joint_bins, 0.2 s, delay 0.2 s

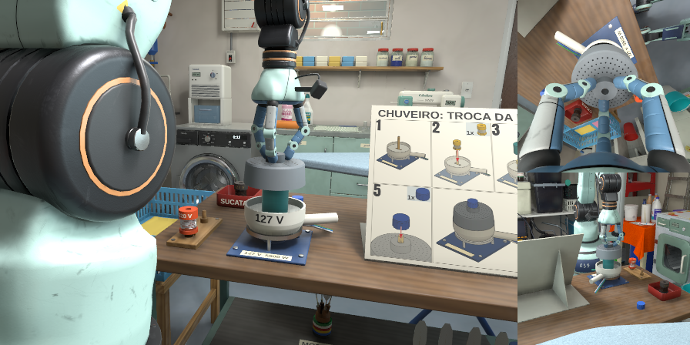R joints -11 3 114 -2 53 -126, 380 71 976, 0 0 -100, -74 67 0, 29, tips 0 -21 146, 21 12 146, -20 12 146. Torso joints 208. Base. Camera -176 -263 1079, 81 54 -21, 56 -83 2

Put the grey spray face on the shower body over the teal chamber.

128 128 128 128 128 128 27 128 128 128 128 128 128 128 128 128 128 128 128 128
